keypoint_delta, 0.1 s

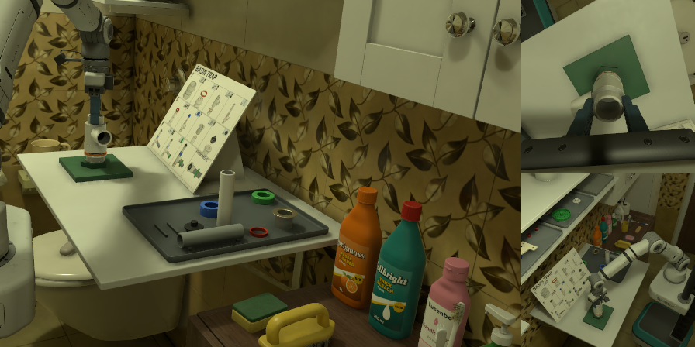R -398 379 1488, -1 100 0, -20 0 98, 40. Base. Camera 525, 3 31 95, 100 -9 0

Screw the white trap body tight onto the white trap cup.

R500500500475500510526501487 B500500500
